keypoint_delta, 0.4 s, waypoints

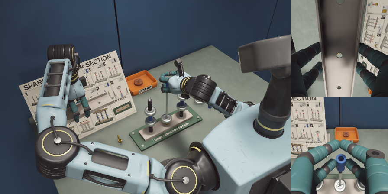R 55 669 820, -46 44 77, 86 -1 52, 0, tips 19 -6 130, 19 7 131, -19 17 131, -19 -12 131. L -252 665 664, 0 100 0, -53 0 85, 50, tips 19 33 131, 19 -33 131, -19 -33 131, -19 33 130. Base. Camera 941, -2 68 74, 100 4 0

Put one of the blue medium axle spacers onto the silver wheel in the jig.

R500510499500499500500499500t500503499i500496498m500495498r500504498 L500498500508501487493501512t500480495i499530490m499530491r499470490 B500500500
